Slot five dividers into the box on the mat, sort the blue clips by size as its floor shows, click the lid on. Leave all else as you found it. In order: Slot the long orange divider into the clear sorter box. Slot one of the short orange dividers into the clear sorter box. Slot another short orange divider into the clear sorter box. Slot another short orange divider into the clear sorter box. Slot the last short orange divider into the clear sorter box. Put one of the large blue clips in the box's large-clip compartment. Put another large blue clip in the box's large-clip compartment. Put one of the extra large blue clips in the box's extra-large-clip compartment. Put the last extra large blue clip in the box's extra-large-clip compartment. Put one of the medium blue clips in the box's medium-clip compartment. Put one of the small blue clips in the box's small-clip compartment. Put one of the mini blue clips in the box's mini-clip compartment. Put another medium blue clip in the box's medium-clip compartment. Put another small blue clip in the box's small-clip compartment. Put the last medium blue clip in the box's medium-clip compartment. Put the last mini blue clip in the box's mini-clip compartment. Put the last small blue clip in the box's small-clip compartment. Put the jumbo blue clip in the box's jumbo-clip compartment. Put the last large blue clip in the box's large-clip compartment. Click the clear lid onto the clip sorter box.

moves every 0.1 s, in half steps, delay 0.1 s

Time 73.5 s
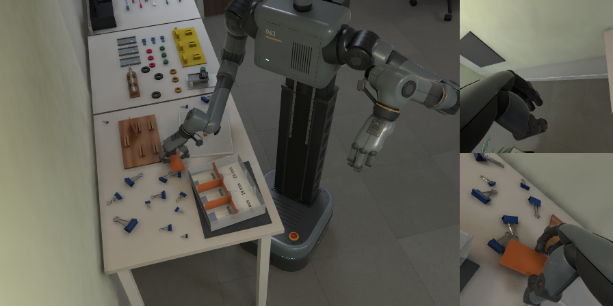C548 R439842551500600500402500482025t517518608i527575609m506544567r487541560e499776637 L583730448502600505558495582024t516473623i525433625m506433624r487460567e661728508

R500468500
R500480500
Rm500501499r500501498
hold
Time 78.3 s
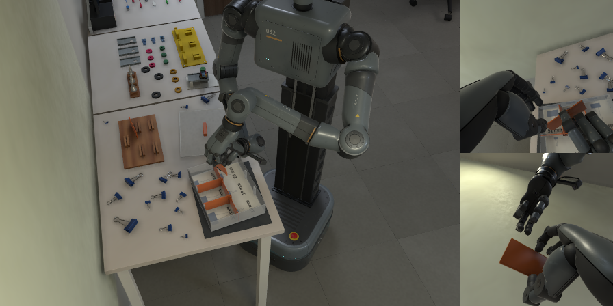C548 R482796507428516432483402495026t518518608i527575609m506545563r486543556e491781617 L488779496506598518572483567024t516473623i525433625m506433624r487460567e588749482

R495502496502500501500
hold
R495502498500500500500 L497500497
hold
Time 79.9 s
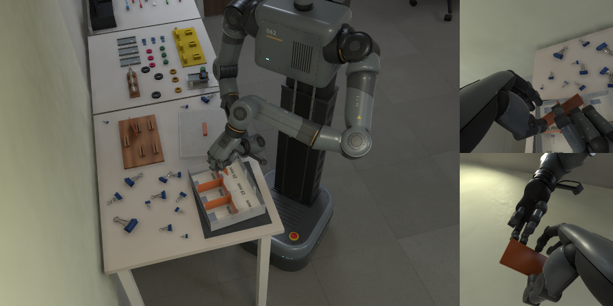C548 R482796506429516432484401495026t518518608i527575609m506545563r486543556e491781617 L490788497506598518571483568024t516473623i525433625m506433624r487460567e591753484

L497526501
L497524501
L497522501
L497514501
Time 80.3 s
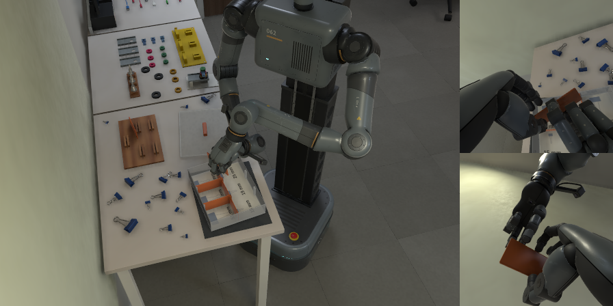C548 R482796506429516432484401495026t518518608i527575609m506545563r486543556e491781617 L490793497506598518571483568024t516473623i525433625m506433624r487460567e592754485

hold
L497502497
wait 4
L497504497
hold
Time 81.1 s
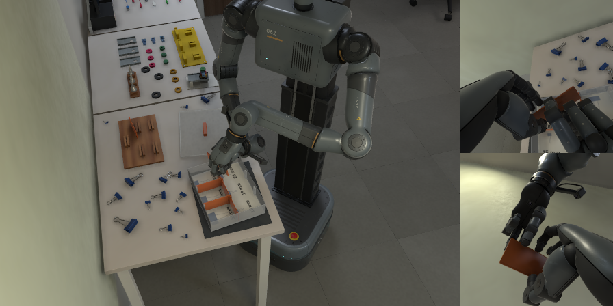C548 R482796506429516432484401495026t518518608i527575609m506545563r486543556e491781617 L490794498506598518571483568024t516473623i525433625m506433624r487460567e592755486

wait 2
Lt500495500i500505500m500505500
hold
Lm500505500
Lt500496500i500505500m500505500
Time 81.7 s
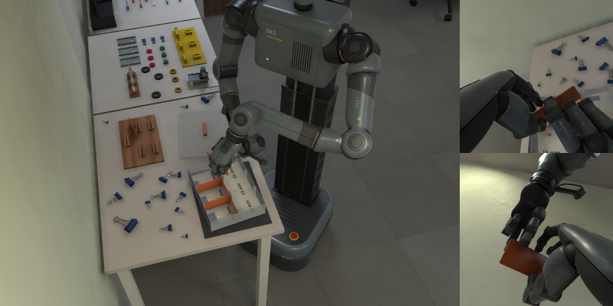C548 R482796506429516432484401495026t518518608i527575609m506545563r486543556e491781617 L490794498506598518571483568016t516469623i525437625m506437624r487460567e592755486

Lt500496500i500505500m500505500
Lt500496500i500505500m500505500
Lt500496500i500505500m500505500
Lt500496500i500505500m500505500
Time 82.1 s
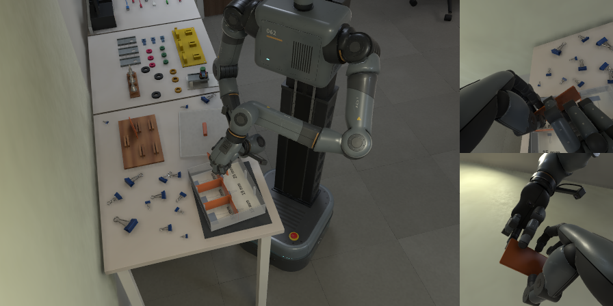C548 R482796506429516432484401495026t518518608i527575609m506545563r486543556e491781617 L490794498506598518571483568006t517465623i524442625m506442625r487460567e592755486

Lt500496500i499505500m500505500
Lt500496500i500504500m500504500
Lt501497499i500502499m500501499r500500499
Lt501491497i500504498m500503498r500500497
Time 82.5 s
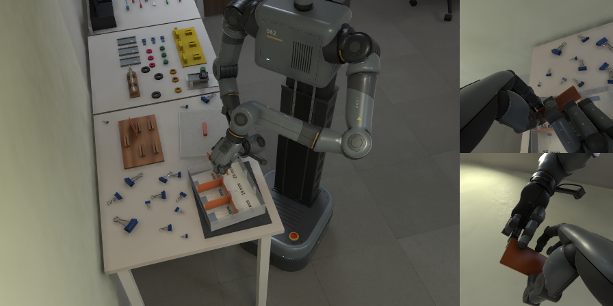C548 R482796506429516432484401495026t518517608i527575609m506545563r486543556e491781617 L490794498506598518571483568000t516463624i524446625m506446625r487460567e592755486

Lt502485494i499507497m500506496
Lt502485494i499508497m500507496r500500497
Lt502485495i499509497m500508496r500500497
Rt500503499i499497499 Lr500500497
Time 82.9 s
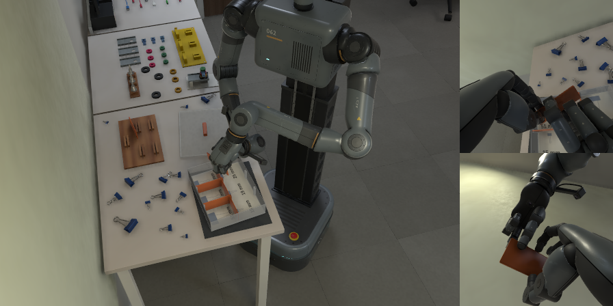C548 R482796506429516432484401495026t518518608i527575609m506545563r486543556e491781617 L490794498506598518571483568000t517461623i524447625m506447624r487460563e592755486

Rt499500500i500499500 Lr500500497
Rt500499500i500501500 Lr500500497
Rt500498500i500502500
Rt500497500i500503500 Lr500499497
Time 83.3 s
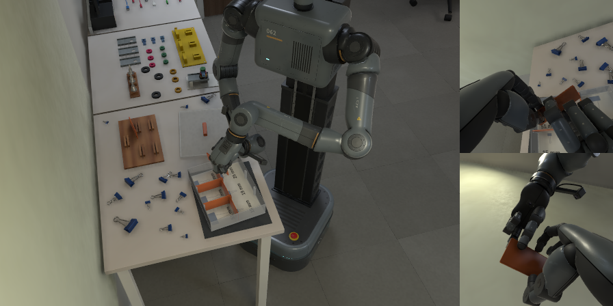C548 R482796506429516432484401495027t518517608i527576609m506545563r486543556e491781617 L490794498506598518571483568000t517461623i524447625m506447624r487460560e592755486

Rt500496502i500504502
Rt500492509i501508509m500499504r500498504
Rm500498507r500497506 Lm500507497r500499499
Rm500499509r500498507
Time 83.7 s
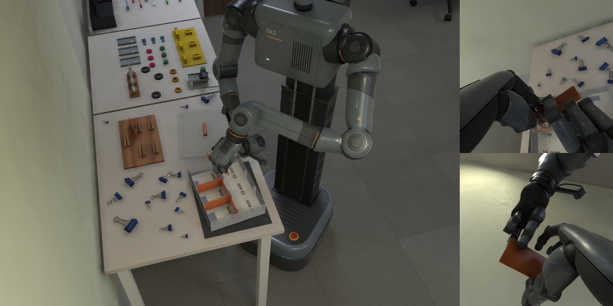C548 R482796506429516432484401495036t517511613i527583615m506544565r487542558e491781617 L490794498506598518571483568000t517461623i524447625m506447624r487459558e592755486

Rt500498502m500500507r500499506
R495500506m500501505r500500505
R500498520
R505498533
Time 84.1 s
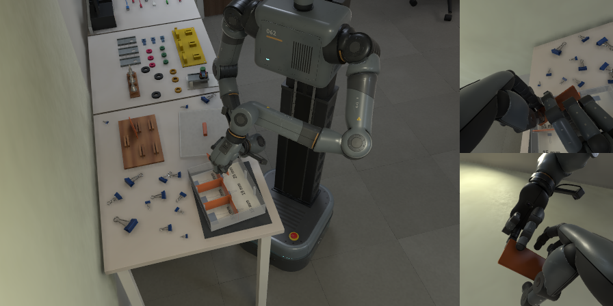C548 R482796507429516432484401495040t517508617i527585618m506544574r487540566e491781617 L490794497506598518571483568000t517461623i524447625m506447625r487458557e592755486

R511492543m500500501
R511492549502500496500
R506490549504496491500
R494492543507494484500
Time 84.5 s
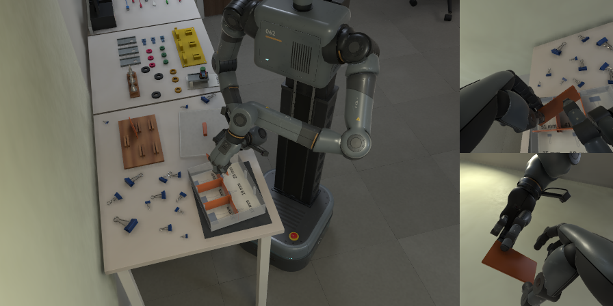C548 R484795516429518432481402493040t517508617i527585618m506544575r487540567e490779625 L490794497506598518571483568000t517461623i524447625m506447625r487458557e592755485

R482492534511492476500
R473494525515488472500
R471494520518486471500
R468494516521486472500
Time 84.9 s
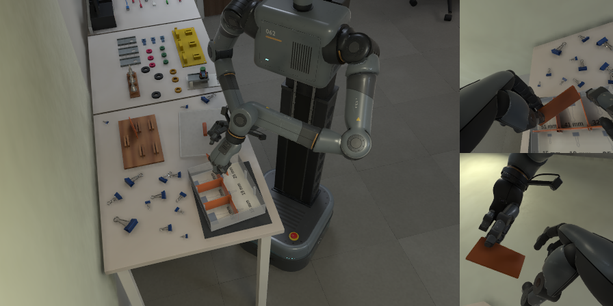C548 R479794523442540429462410479040t517508617i527585618m506544575r487540567e484770641 L490794497506598518571483568000t517461623i524447625m506447625r487458557e592755486

R468494516523486473500
R468494516525486474500
R469494515527486475500
R467494514528486477500
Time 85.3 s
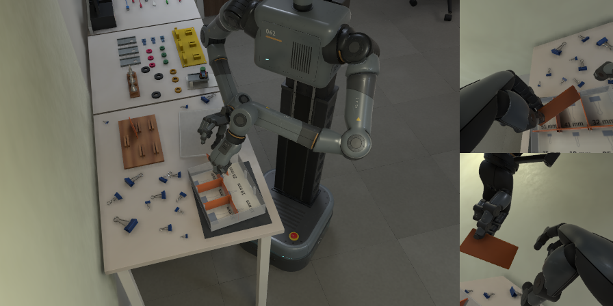C548 R473794527460564434449425458040t517508617i527585618m506544575r487540567e477759650 L490794497506598518571483568000t517461623i524447625m506447625r487458557e592755486

R467494514529486480500
R467494514531484481500
R468494512531484481500
R468494512532482484500
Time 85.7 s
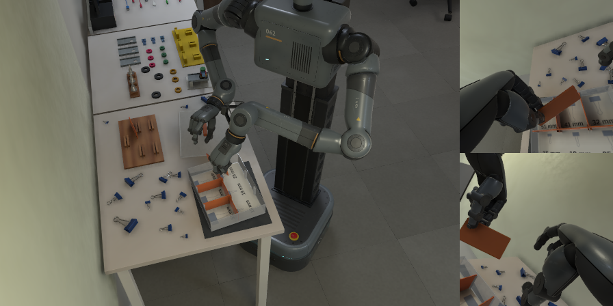C548 R467793530479582447446445437040t517508617i527585618m506544575r487540567e468747655 L490794497506598518571483568000t517461623i524447625m506447625r487458557e592755486

R466496511534482487500
R458496516536482488500
R445496525538480489500e423360472
R432496533533482491500e438342467
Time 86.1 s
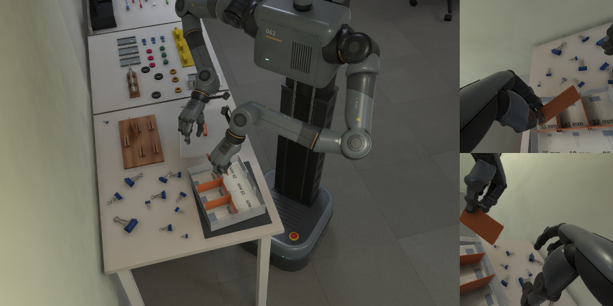C548 R459793534493595469453469417040t517508617i527585618m506544575r487540567e452724652 L490794497506598518571483568000t517461623i524447625m506447625r487458557e592755486

R426494537526488496500e467356472
R425494540521490498500e493392481
R425496540519488498500e509434500
R419494542519488498500e515458511 L502498501
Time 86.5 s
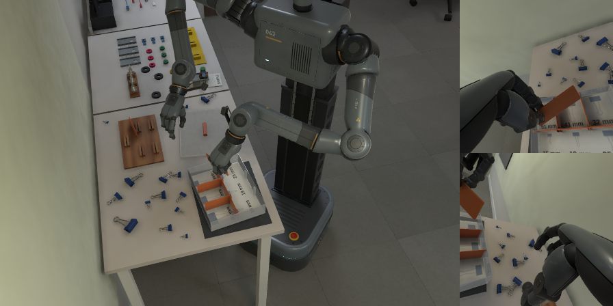C548 R443792543499599485461486409040t517508617i527585618m506544575r487540567e449700648 L490794497506598518571483568000t517461623i524447625m506447625r487458557e592755485

R420494541518492499500e512470508
R429494536515492500500e510482507
R438496531513492501500e508498510
R448496527513494501500e507502510
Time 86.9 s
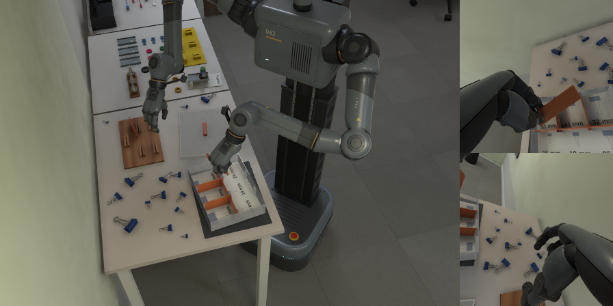C548 R427791551501600496468496405040t517508617i527585618m506544575r487540567e452696650 L490794497506598518571483568000t517461623i524447625m506447625r487458557e592755485

R464496521511496500500
R482498511
R494500504
hold
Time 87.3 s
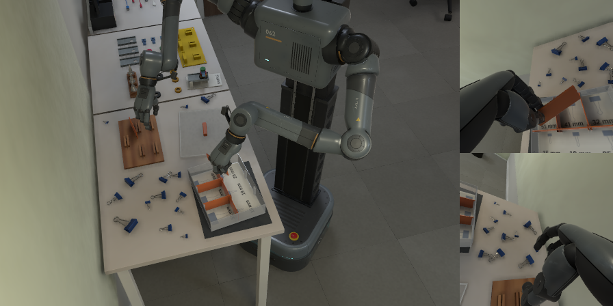C548 R422791554501600500470500405040t517508617i527585618m506544575r487540567e452696650 L490794497506598518571483568000t517461623i524447625m506447625r487458557e592755485

hold
L502504501500508500500t502482493i499510495m500508496r500499499
L504508502497520501500t503475488i499514493m500512493
L505514502495532502500t504473487i499515493
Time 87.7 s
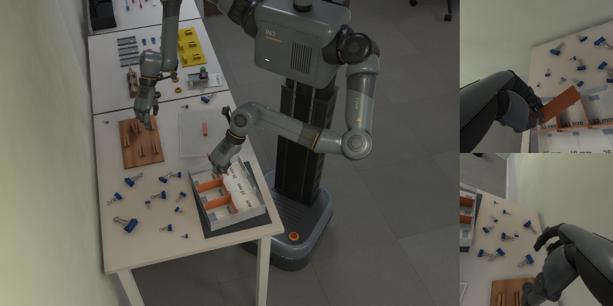C548 R422791554500600500470500405040t517508617i527585618m506544575r487540567e452696650 L490795498507598517576484563000t516461623i524447624m506447624r486457556e593754485

L507518503495544502500m500513493e524480485
L507520503496552505500t504474488i499516493
L510522502496558505500
L511524505495560506500
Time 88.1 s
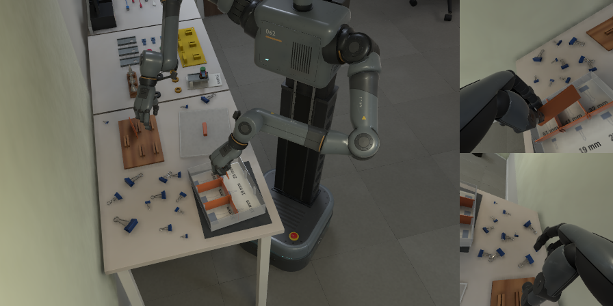C548 R422791554500600500470500405040t517508617i527585618m506544575r487540567e452696650 L492799498509599511592487537000t516460623i524447625m506447624r486457556e597751483

L509524504495558506500
L509524504495558506500
L511524505497560507500
L512522503499560508500
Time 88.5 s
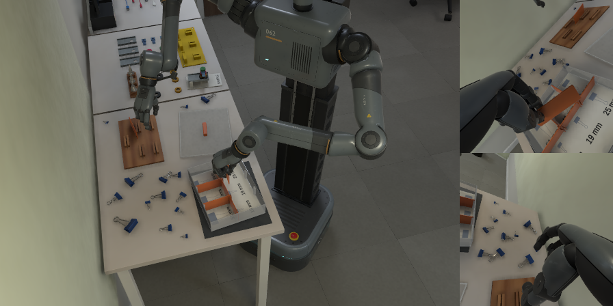C548 R422791554500600500470500405040t517508617i527585618m506544575r487540567e452696650 L494805499507600502599493488000t516460623i524447625m506447624r486457556e602745479

L511522505499560506500
L511524505499560506500
L511524505500560509500
L512522503503560508500
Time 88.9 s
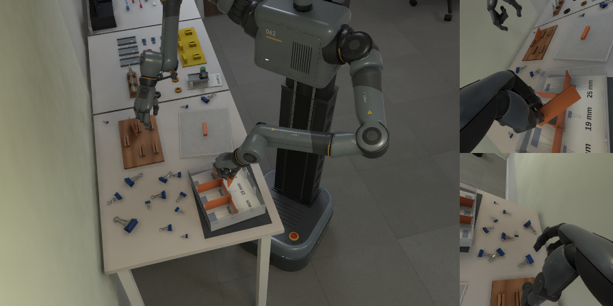C548 R422791554500600500470500405040t517508617i527585618m506544575r487540567e452696650 L496809499503600499587497452000t516460623i524447625m506447624r486457556e601741477

L512522503503560508500
L511522505503560508500
L512522503503558508500
L510520502504554506500
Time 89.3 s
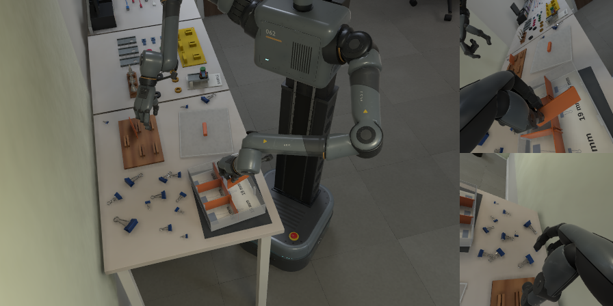C548 R422791554500600500470500405040t517508617i527585618m506544575r487540567e452696650 L499815500496600502554504416000t516460623i524447625m506447624r486457556e594740476

L508518501505548504500
L505512502503536503500
L504510502503524503500e479502503
L503504499502512501500
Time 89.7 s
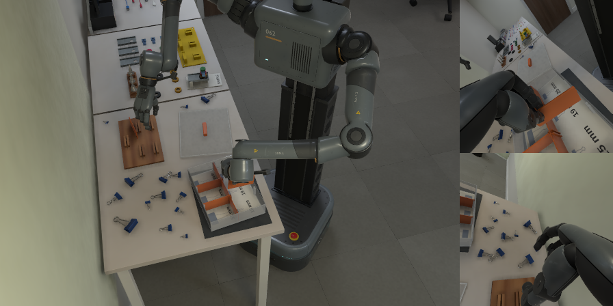C548 R422791554500600500470500405040t517508617i527585618m506544575r487540567e452696650 L500818500494600506529507405000t516460623i524447625m506447624r486457556e588742478

hold
L500500500
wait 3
L501498503
L503498503
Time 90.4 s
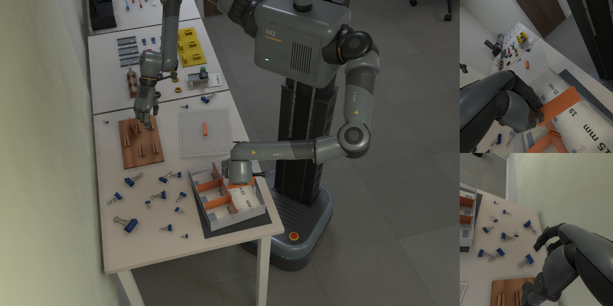C548 R422791554500600500470500405040t517508617i527585618m506544575r487540567e452696650 L500818500494600506528507404000t516460623i524447625m506447624r486457556e588742478

hold
L502500501
hold
hold
L501506494501492492500
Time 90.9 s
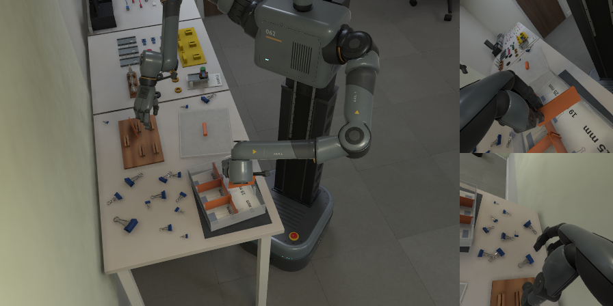C548 R422791554500600500470500405040t517508617i527585618m506544575r487540567e452696650 L500818501494600506528507404000t516460623i524447625m506447624r486457556e588742478

L501514487502484486500
L500518489502488490500
L500516496
L500514500
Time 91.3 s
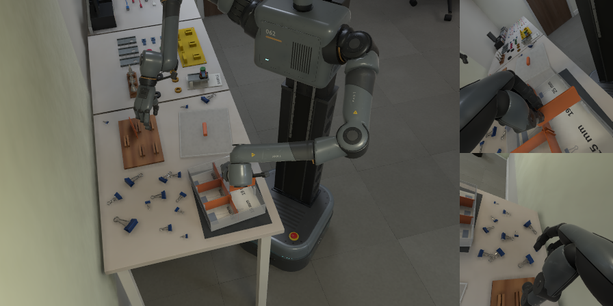C548 R422791554500600500470500405040t517508617i527585618m506544575r487540567e452696650 L501820499500600507535507407000t516460623i524447625m506447624r486457556e587743478

L502512501
L502512501
L501512503
L499516502502500496500
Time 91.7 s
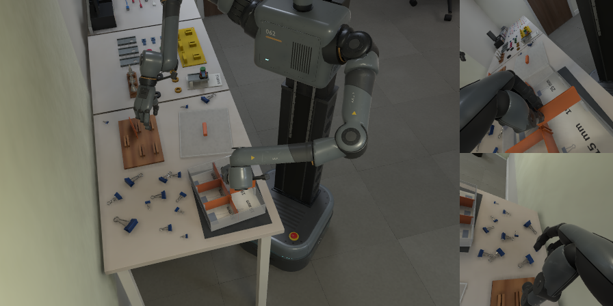C548 R422791554500600500470500405040t517508617i527585618m506544575r487540567e452696650 L501824499500600507535507407000t516460623i524447625m506447624r486457556e586744479

L496520498501498492500
L498514499
L502506501501500498500
hold
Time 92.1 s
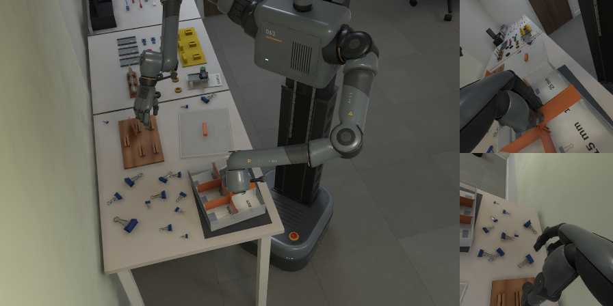C548 R422791554500600500470500405040t517508617i527585618m506544575r487540567e452696650 L500826499504600508536506407000t516460623i524447625m506447625r486457556e583745480

hold
L504494502
L504486502
L502478501
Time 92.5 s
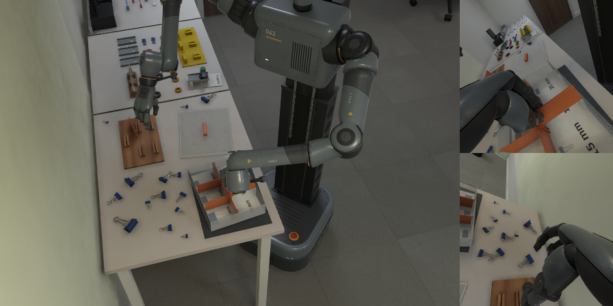C548 R422791554500600500470500405040t517508617i527585618m506544575r487540567e452696650 L500826499504600508536506407000t516460623i524447625m506447625r486457556e584745480

L502474501
L500474500
L500480500
L501490498t506474489
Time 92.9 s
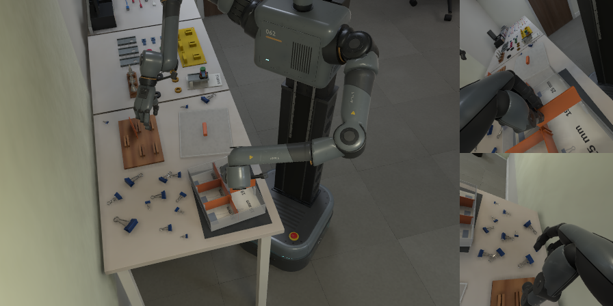C548 R422791554500600500470500405040t517508617i527585618m506544575r487540567e452696650 L501821499503600508536507407000t516460623i524447625m506447625r486457556e585743479

R500500500 L500496500
hold
hold
L500508500500502504500e503498499
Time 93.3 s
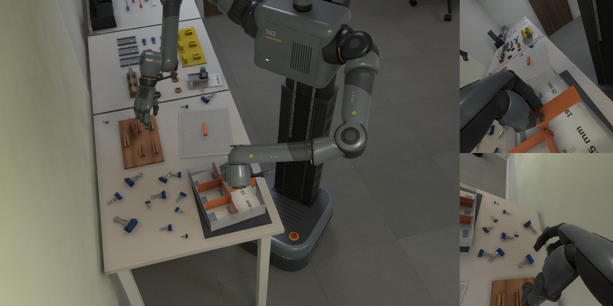C548 R422791554500600500470500405040t517508617i527585618m506544575r487540567e452696650 L501820499504600509536507407000t517460623i524447625m506447625r486457556e586743479

L500516500500502509500
L502516501500500509500
L502512501
L502510501
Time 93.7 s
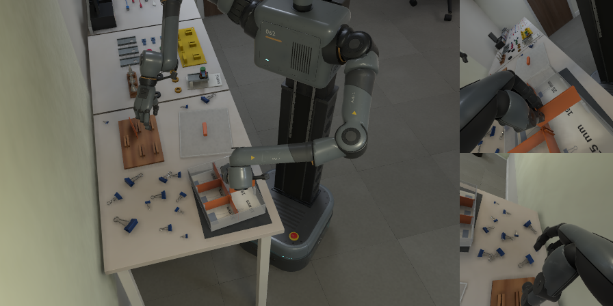C548 R422791554500600500470500405040t517508617i527585618m506544575r487540567e452696650 L501823499499600509535509407000t517460623i524447625m506447625r486457556e587744479

L502512501501500498500
L500518500502500495500
L498520499503500493500
L500516500
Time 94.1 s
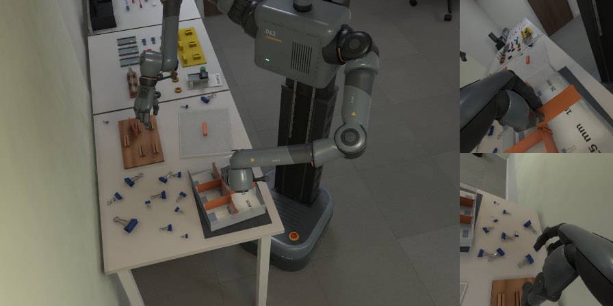C548 R422791554500600500470500405040t517508617i527585618m506544575r487540567e452696650 L500825499501600510535509407000t517460623i524447625m506447625r486457556e584745480

hold
hold
hold
L504496502
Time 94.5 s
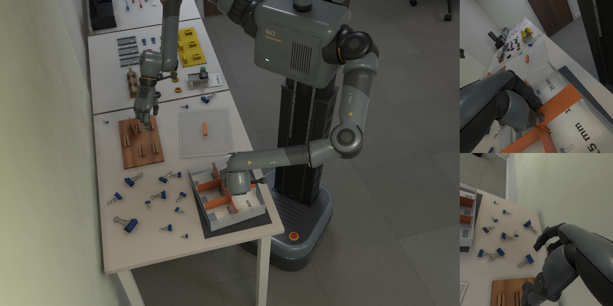C548 R422791554500600500470500405040t517508617i527585618m506544575r487540567e452696650 L500826499502599510536509407000t517460623i524447625m506447625r486457556e584746481

L504486502
L502478501
L502474501500500500500
L499474502
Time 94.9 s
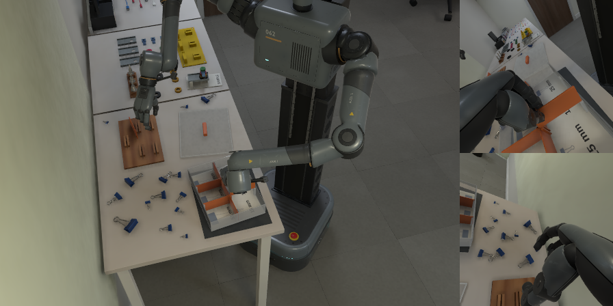C548 R422791554500600500470500405040t517508617i527585618m506544575r487540567e452696650 L501824499502599510536509407000t517460623i524447625m506447625r486457556e585744479

L500480500
L500490500
hold
hold
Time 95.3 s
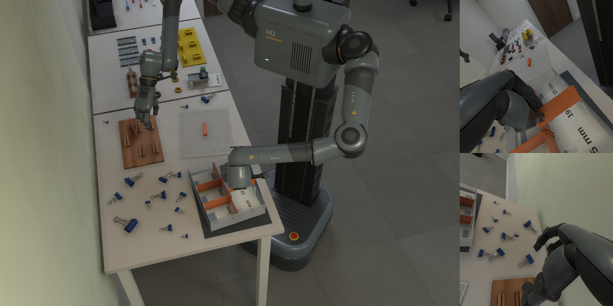C548 R422791554500600500470500405040t517508617i527585618m506544575r487540567e452696650 L501820499502599510536509407000t517460623i524447625m506447625r486457556e586743479

L503506499500502504500
L503512499500504509500
L503514499
L500512500
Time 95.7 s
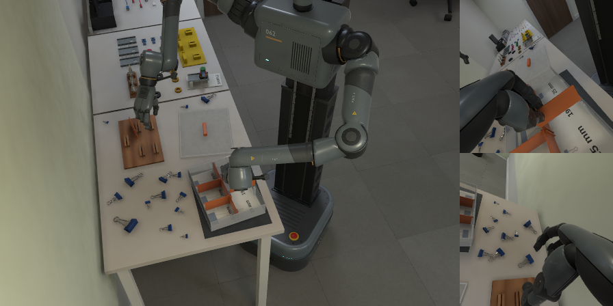C548 R422791554500600500470500405040t517508617i527585618m506544575r487540567e452696650 L501822499499599510534510406000t517460623i524447625m506447625r486457556e587745479

L500512500
L502514501
L500516500502500496500t504474488
L498518499503500493500
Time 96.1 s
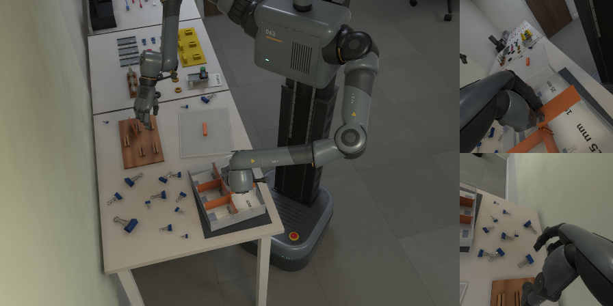C548 R422791554500600500470500405040t517508617i527585618m506544575r487540567e452696650 L501825499499599510534510406000t517460623i524447625m506447625r486457556e585746480

L497514501
hold
L504504502
hold
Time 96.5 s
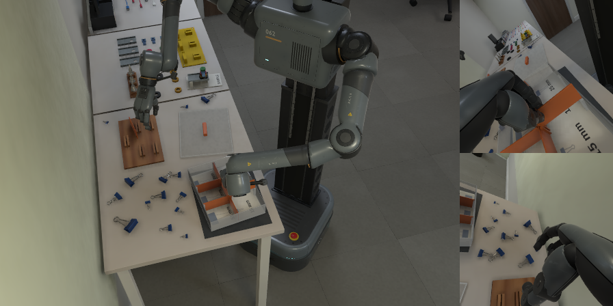C548 R422791554500600500470500405040t517508617i527585618m506544575r487540567e452696650 L500826499502599512534510407000t516460623i524447625m506447625r486457556e583746481

L504506502
L504518500503500503500e498504504
L504534500503500508500
L504546500503500508500
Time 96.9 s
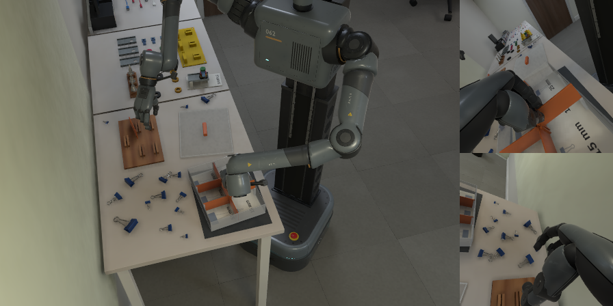C548 R422791554500600500470500405040t517508617i527585618m506544575r487540567e452696650 L500828498500599513534512407000t516460623i524447625m506447625r486457556e583747482

L504550502
L501544503
L501538503
hold
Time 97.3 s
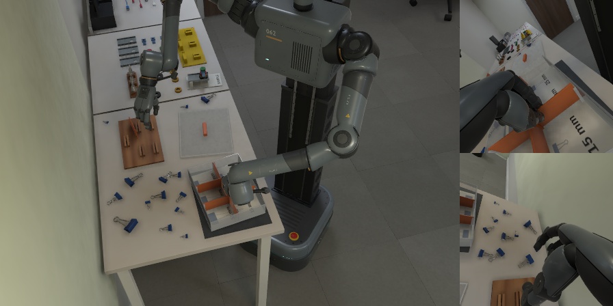C548 R423791554500600500470500405040t517508617i527585618m506544575r487540567e452696650 L501836498498599514533514407000t516460623i524447625m506447625r486457556e581751485

L500516500
L500510500
L500504500
L500502500
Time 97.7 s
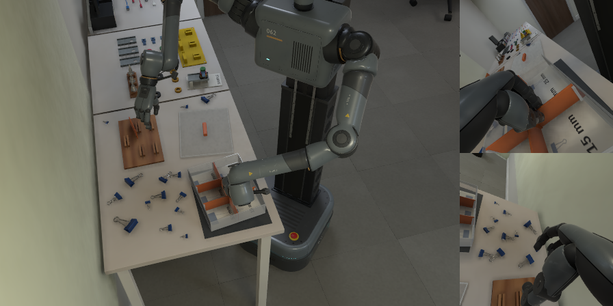C548 R423791554500600500470500405040t517508617i527585618m506544575r487540567e452696650 L501836498497599513533513407000t517460623i524447625m506447625r486457556e582751485

hold
hold
Rt500500501i500501501m500500501
Rt499496503i500505504m500501511
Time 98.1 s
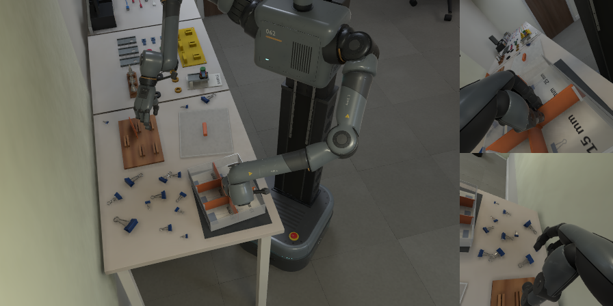C548 R423791554500600500470500405040t517508617i527585618m506544575r487540567e452696650 L501836498497599513533513407000t516460623i524447625m506447625r486457556e582751485

Rt499489505i501514506m500510531
Rt500483505i501515505m500538546
Rt500484502i501512502m500560537
Rm500546520
